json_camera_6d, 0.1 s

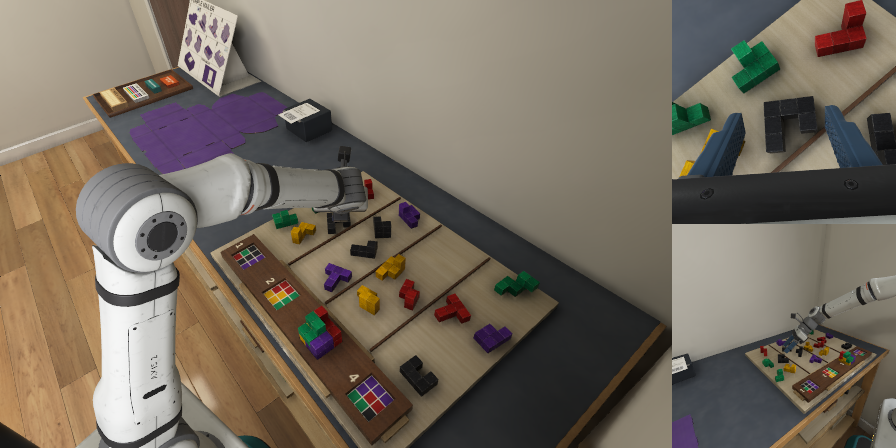R 4 -43 961, -5 8 100, 100 -1 5, 66. Camera 725, -6 -72 -69
{"arm": {"position": [0.004, -0.043, 0.961], "rotation": [-0.016, -0.996, 0.084, 0.999, -0.012, 0.047], "gripper": 0.066}}

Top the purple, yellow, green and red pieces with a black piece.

{"arm": {"position": [0.003, -0.056, 0.976], "rotation": [-0.081, -0.996, 0.034, 0.997, -0.081, 0.000], "gripper": 0.066}}
